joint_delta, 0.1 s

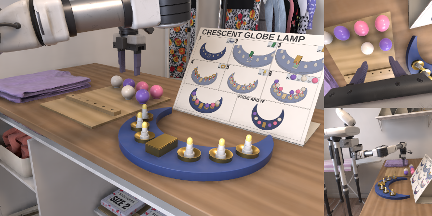R joints 35 97 -88 101 -82 91 64, 729 138 125, -1 0 -100, 3 -100 0, 60. Torso joints 612. Base. Camera 72 -578 337, 71 61 -34, 66 -75 1

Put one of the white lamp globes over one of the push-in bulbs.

R448488481448483486498500 B500500500
